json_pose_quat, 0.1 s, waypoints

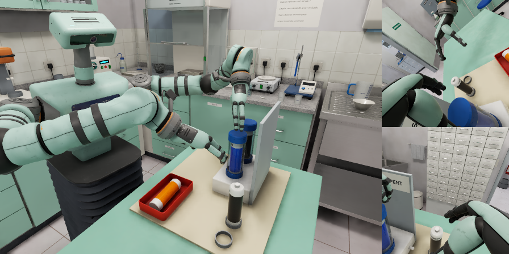R 608 25 238, -4 60 -80, 100 6 0, 79, tips 12 -7 104, 17 85 105, 3 85 105. L 584 203 256, 5 0 -100, -59 80 -3, 81, tips 13 9 104, 18 -87 105, 3 -87 105. Base. Camera 903 -377 536, -60 68 -42, 75 66 0
{"right": {"position": [0.608, 0.025, 0.238], "rotation": [0.231, -0.648, -0.692, -0.217], "gripper": 0.079, "thumb": [0.012, -0.007, 0.104], "index": [0.017, 0.085, 0.105], "middle": [0.003, 0.085, 0.105]}, "left": {"position": [0.584, 0.203, 0.256], "rotation": [0.022, -0.313, 0.950, -0.009], "gripper": 0.081, "thumb": [0.013, 0.009, 0.104], "index": [0.018, -0.087, 0.105], "middle": [0.003, -0.087, 0.105]}, "base": [0.000, 0.000, 0.000]}

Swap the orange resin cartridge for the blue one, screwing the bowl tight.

{"right": {"rotation": [0.230, -0.649, -0.694, -0.213], "thumb": [0.012, -0.007, 0.105], "index": [0.017, 0.085, 0.106]}, "left": {"position": [0.548, 0.205, 0.275], "rotation": [0.102, -0.306, 0.946, -0.042], "thumb": [0.013, 0.010, 0.104]}}
